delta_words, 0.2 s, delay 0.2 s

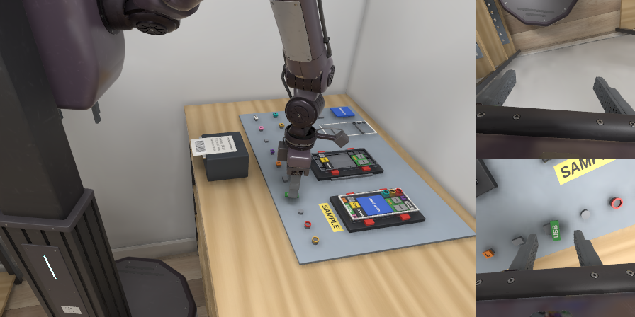R 145 536 617, 1 100 0, -11 0 -99, 50. L -480 537 916, 0 100 0, -100 0 9, 110. Base. Camera 588, 1 60 80, 100 -2 0

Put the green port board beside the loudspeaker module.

R right 1 down 16 ccw 1 close 23 L right 0 tipaway 0 B500500500
